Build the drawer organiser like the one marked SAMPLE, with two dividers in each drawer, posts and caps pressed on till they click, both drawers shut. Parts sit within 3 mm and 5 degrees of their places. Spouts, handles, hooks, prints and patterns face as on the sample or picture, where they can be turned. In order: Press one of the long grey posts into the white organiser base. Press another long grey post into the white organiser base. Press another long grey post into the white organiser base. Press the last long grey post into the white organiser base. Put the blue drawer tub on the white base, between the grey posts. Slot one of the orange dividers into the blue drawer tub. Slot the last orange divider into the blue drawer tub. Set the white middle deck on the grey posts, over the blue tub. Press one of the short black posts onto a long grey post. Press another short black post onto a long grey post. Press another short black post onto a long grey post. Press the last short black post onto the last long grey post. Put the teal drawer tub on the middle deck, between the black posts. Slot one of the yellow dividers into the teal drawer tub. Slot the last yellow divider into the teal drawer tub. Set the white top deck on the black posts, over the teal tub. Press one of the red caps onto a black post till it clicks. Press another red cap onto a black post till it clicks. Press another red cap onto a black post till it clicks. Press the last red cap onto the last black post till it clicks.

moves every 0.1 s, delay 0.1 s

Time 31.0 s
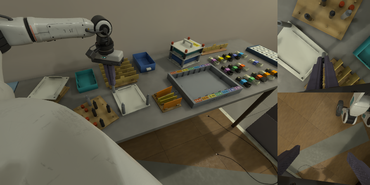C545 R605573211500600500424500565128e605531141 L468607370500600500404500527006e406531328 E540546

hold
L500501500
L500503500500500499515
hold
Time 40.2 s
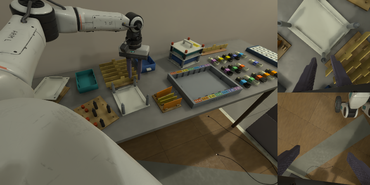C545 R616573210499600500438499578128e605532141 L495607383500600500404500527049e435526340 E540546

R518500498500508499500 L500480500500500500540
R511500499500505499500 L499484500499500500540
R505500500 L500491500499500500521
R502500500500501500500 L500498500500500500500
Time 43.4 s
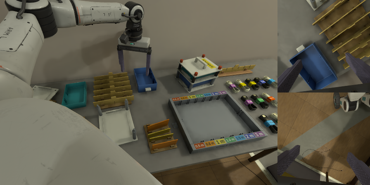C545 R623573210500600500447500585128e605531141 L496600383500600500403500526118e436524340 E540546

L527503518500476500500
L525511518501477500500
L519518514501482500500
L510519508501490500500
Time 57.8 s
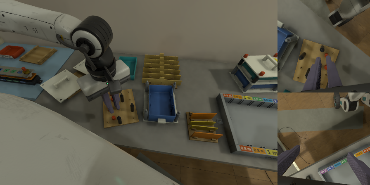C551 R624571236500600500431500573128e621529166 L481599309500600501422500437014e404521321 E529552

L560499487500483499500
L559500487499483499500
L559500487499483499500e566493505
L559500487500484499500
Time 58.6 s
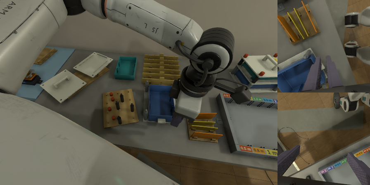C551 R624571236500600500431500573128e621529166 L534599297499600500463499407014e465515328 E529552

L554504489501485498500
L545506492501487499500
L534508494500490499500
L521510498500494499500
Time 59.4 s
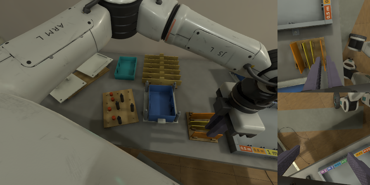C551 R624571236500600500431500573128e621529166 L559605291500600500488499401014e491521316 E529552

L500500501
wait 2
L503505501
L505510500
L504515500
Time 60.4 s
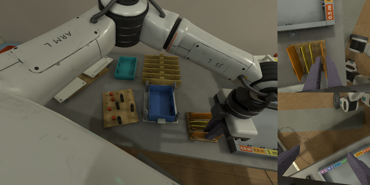C551 R624571236500600500431500573128e621529166 L561612291500600500488499401014e493526316 E529552

L500501500
L500500500500500500497
L500500500501500500496
hold
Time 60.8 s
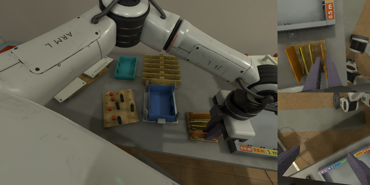C551 R624571236500600500431500573128e621529166 L561613291500600500488500401014e493525315 E529552

L500500500500500500500
hold
L500500500500500500497
hold
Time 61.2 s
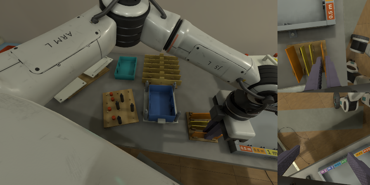C551 R624571236500600500431500573128e621529166 L561613291500600500488500401010e493525315 E529552

L500500500500500500497
L500500500
hold
hold
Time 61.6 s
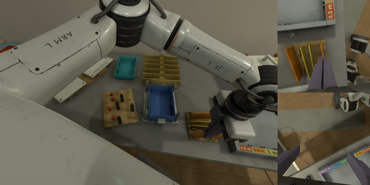C551 R624571236500600500431500573128e621529166 L561613291500600500488500401001e493525315 E529552

hold
L500491500
L499480500
L496467503
L490458508
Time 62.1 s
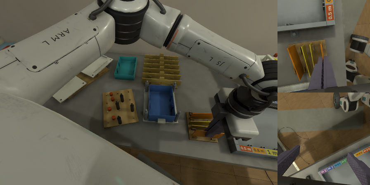C551 R624571236500600500431500573128e621529166 L561609291500600500488500401001e492523316 E529552

L478458517500499500500
L466465526500498500500
L458478533499497501500
L454490536
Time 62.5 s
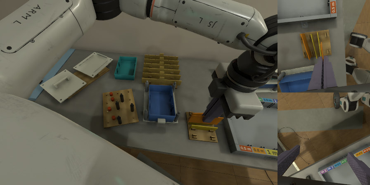C551 R624571236500600500431500573128e621529166 L552592298501600501489501401001e480513321 E529552

L453498536500498501500
L455502535500497501500
L462507529500498501500
L471510522e471504505
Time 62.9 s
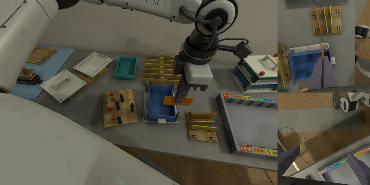C551 R624571236500600500431500573128e621529166 L531589314501600500493500400001e458512329 E529552

L483511513501499501500e485502502
L493510506e495503501
L498507502e498503501
Le501500500
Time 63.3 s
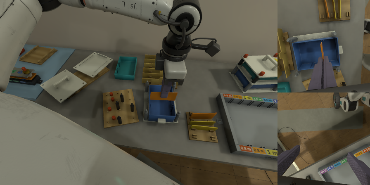C551 R624571236500600500431500573128e621529166 L523594321500600501494501400001e450514331 E529552

hold
hold
L501506498499501498500
L502512497499501496500
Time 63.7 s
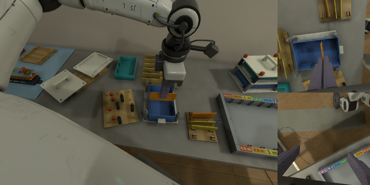C551 R624571236500600500431500573128e621529166 L523594321500600501495501400001e450514331 E529552

L502513498500501496500
L501511499
L499507500
L498504500
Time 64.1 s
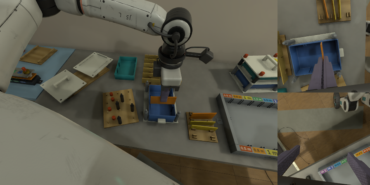C551 R624571236500600500431500573128e621529166 L523600320504600500493500400001e448517331 E529552

L499503500500500503500
L501504500500500505500
L502503501
L501502502
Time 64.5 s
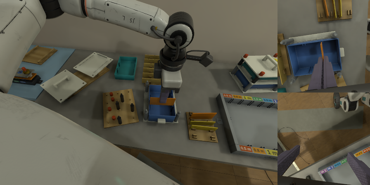C551 R624571236500600500431500573128e621529166 L523601320500600500493500400001e451518331 E529552

L500502503
L501501503
L501501500
L500501499
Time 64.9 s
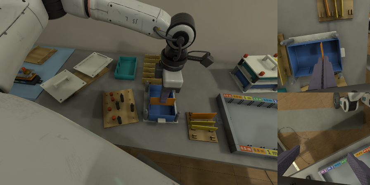C551 R624571236500600500431500573128e621529166 L523602321500600500493500400001e451518331 E529552

L500501499
hold
hold
L500507499
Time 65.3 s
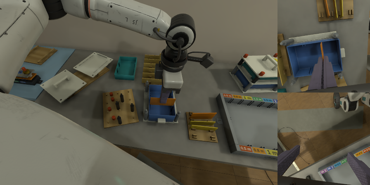C551 R624571236500600500431500573128e621529166 L523602321500600500493500400001e451518331 E529552

L500514499
L500517500
L500518500
L500516500
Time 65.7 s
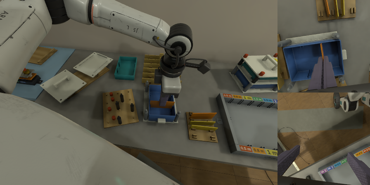C551 R624571236500600500431500573128e621529166 L523608321500600500493500400001e452521332 E529552

L500512500
L499506500
hold
hold
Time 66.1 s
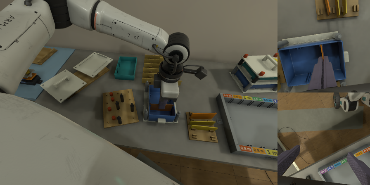C551 R624571236500600500431500573128e621529166 L523612321500600500493500400001e452524332 E529552

L500501500500500500512
hold
hold
hold
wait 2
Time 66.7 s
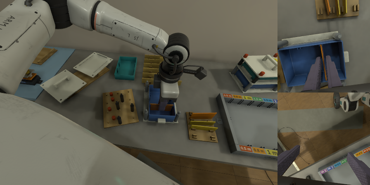C551 R624571236500600500431500573128e621529166 L523613320500600500493500400013e452524332 E529552

L500495500
L500486500
L507477499500499500500
L518471496
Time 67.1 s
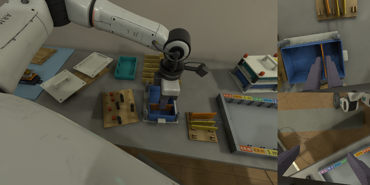C551 R624571236500600500431500573128e621529166 L524609320500600500493500400013e452522332 E529552

L533474492500498500500e530486493
L549483488500497500500e548491488
L557492487500496500500
L558499486500496500500
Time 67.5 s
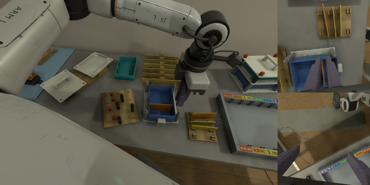C551 R624571236500600500431500573128e621529166 L541599316500600500497500400013e465517329 E529552

L551504488500497500500
L541509490500498499500
L528512493500498499500
L514513498501499499500
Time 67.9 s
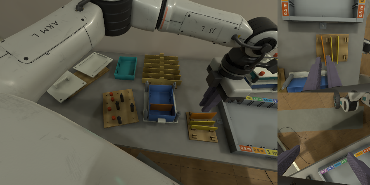C551 R624571236500600500431500573128e621529166 L561601311499600499502499400013e487521320 E529552

L505510500
hold
hold
hold
L500506501
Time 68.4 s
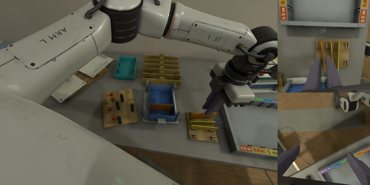C551 R624571236500600500431500573128e621529166 L564604311500600500502500400013e490524317 E529552

L500512501
L499516500500501500500
L500517500
L500514500
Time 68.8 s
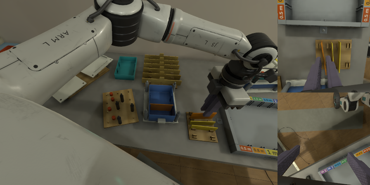C551 R624571236500600500431500573128e621529166 L564609311500600500502500400013e490526318 E529552

L500509500
L500504500
hold
hold
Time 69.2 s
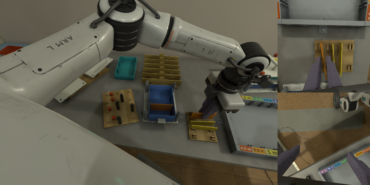C551 R624571236500600500431500573128e621529166 L564613311500600500501500400013e491529318 E529552

L500500500500500500497
hold
hold
L500500500500500500497
hold
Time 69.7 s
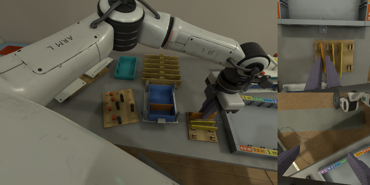C551 R624571236500600500431500573128e621529166 L564613311500600500501500400010e491529318 E529552

L500500500500500500497
hold
hold
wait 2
L500491500
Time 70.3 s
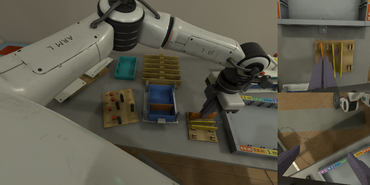C551 R624571236500600500431500573128e621529166 L564613311500600500501500400002e491529318 E529552

L499481501
L496468502
L491459505
L479458512499501500500
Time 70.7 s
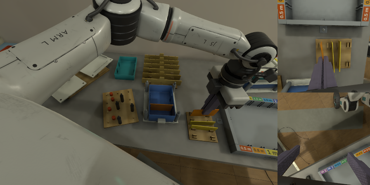C551 R624571236500600500431500573128e621529166 L563605311500600500501500400002e489524318 E529552

L467465519499502500500
L457477525500503501500
L451489528500503501500
L450498529500503501500e451495515
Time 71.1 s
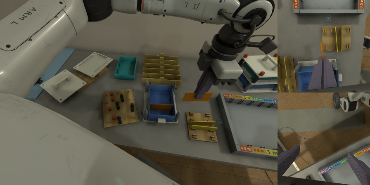C551 R624571236500600500431500573128e621529166 L549590319500600500498500400002e474516325 E529552

L452503527499503501500e455498511
L461507522499503501500
L470510517
L482511510
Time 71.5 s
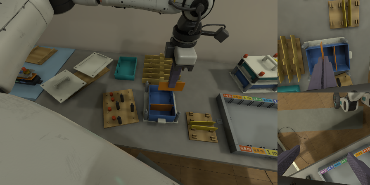C551 R624571236500600500431500573128e621529165 L529591331500600500494500400002e454515330 E529552

L493510504
L498507501
hold
hold
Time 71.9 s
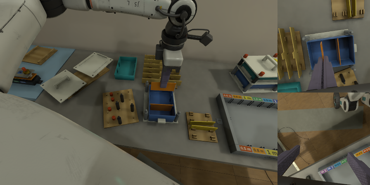C551 R624571236500600500431500573128e621529165 L524595334500600500493499400002e450517331 E529552

hold
L500505500501500502500
L500511499501500504500
L500513499
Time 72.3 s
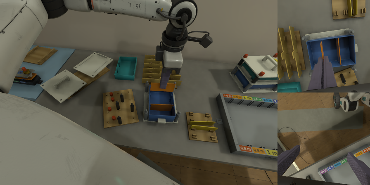C551 R624571236500600500431500573128e621529166 L524596334498600500493500400002e451518331 E529552

L500511500500500501500
L501507500
L502504500
L501503500500501498500
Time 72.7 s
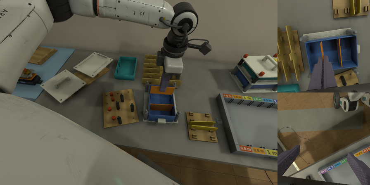C551 R624571236500600500431500573128e621529165 L524601334496600500494500400002e453520331 E529552

L499504500500501495500
L498503501
L499501502
L500501503
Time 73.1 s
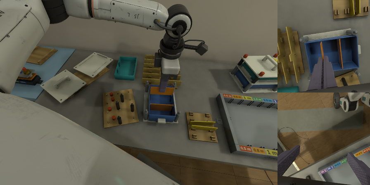C551 R624571236500600500431500573128e621529166 L524602334500600500493500400002e450521332 E529552

hold
L500501501
L500502499
L500502499
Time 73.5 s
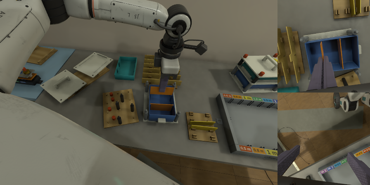C551 R624571236500600500431500573128e621529166 L524602334500600500493500400002e450521332 E529552

hold
hold
L500507500
L500514500
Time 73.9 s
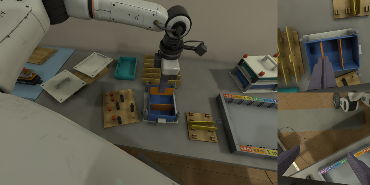C551 R624571236500600500431500573128e621529166 L524603334500600500493500400002e450521332 E529552

L500517500
L500517500
L500515499
L500512500
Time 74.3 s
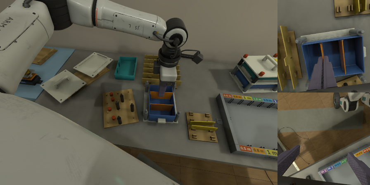C551 R624571236500600500431500573128e621529166 L524610334500600500493500400002e451525332 E529552

L500507500
hold
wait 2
L500501500500500500512
hold
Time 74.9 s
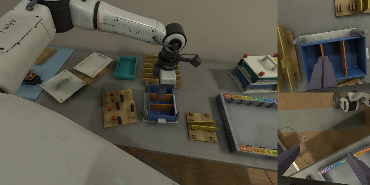C551 R624571236500600500431500573128e621529166 L524613334500600500493500400002e451526332 E529552

hold
hold
L500495500
L500486500
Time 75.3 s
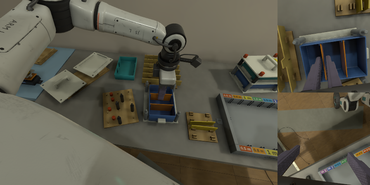C551 R624571236500600500431500573128e621529165 L524613334500600500493500400014e451526332 E529552

L494479504500497500540
L484475511500494500540
L472476520500490500540e470485498
L460482528499485500540
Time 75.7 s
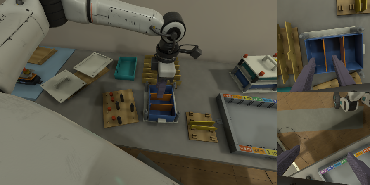C551 R624571236500600500431500573128e621529166 L521605336500600501497501400054e447522332 E529552

L453489532499483500540
L450496533500482501540
L451499534500482501540
L451499534500482500530
